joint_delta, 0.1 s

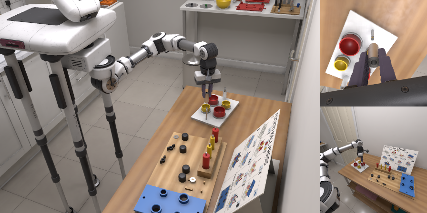R joints -67 102 78 101 76 100 24, 711 130 164, -1 0 -100, -87 -50 0, 18. Torso joints 607. Base. Camera 1005 -1051 967, -34 74 -58, 92 38 -6

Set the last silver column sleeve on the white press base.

R510493515502511492493491 B500500500
